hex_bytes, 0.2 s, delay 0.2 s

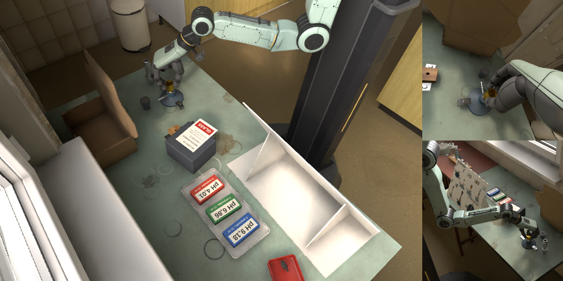R -151 779 839, 0 100 0, -100 0 -5, 20, tips 19 37 148, 31 76 150, 8 76 149, -14 51 68. Camera 855, 0 80 60, 100 0 0

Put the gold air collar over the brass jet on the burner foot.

7FE80184A800800800F40800800800800800800800800800800800800
